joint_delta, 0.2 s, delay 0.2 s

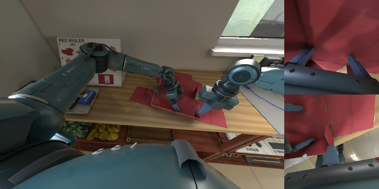R joints 96 43 -97 110 96 -81 66, 425 -138 89, 0 10 -100, 0 -100 -10, 0. L joints 92 16 -111 79 -63 44 -40, 503 -48 18, 0 -52 -86, 100 -1 0, 104. Torso joints 367. Base. Head 21 46. Camera 102 29 446, 65 24 -72, 35 -94 0

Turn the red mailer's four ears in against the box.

R484479498440492505462500 L493493488500487490502501 T499 B500500500
